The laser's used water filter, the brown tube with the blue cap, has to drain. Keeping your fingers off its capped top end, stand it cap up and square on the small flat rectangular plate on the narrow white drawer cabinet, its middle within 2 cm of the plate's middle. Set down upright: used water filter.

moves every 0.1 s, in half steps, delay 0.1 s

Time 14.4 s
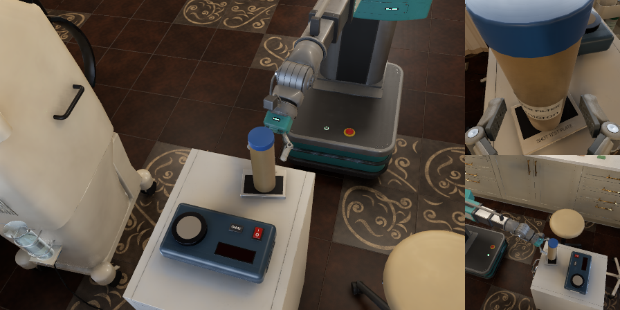C553 R504688388460544420410500544070e534666449

R540500580
R535500576
R530500563
R523502546
R511502523
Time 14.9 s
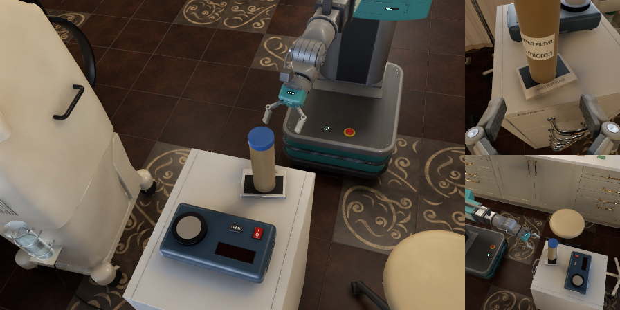C553 R514688408460544419410500544070e543666469

hold
R500500500
hold
hold
hold
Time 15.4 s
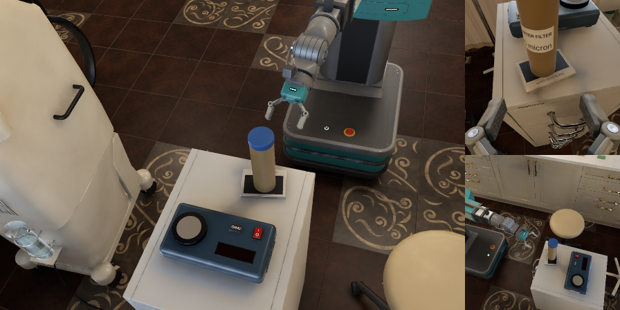C553 R515688410460544419410500544070e545666472

hold
hold
hold
hold
hold
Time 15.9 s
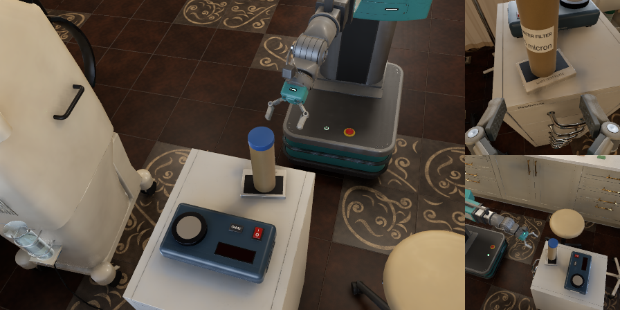C553 R515688410460544419410500544070e545666472

hold
hold
hold
hold
hold
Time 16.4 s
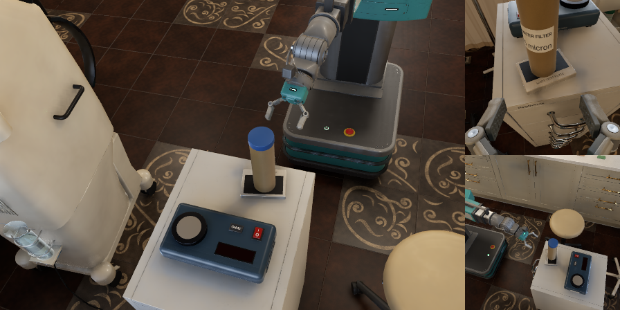C553 R515688410460544419410500544070e545666472

done
